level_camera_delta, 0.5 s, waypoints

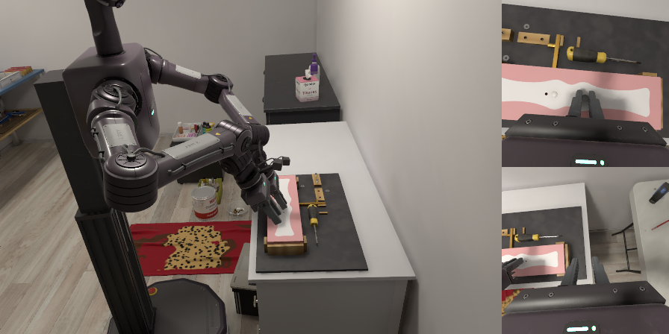R 23 637 830, 46 89 -2, -4 0 -100, 26. L 57 780 1083, 44 90 -2, -4 0 -100, 12. Base. Camera 863, -4 50 87, 100 7 0

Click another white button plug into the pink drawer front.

R500500500 L500508500500499499496 B500501500
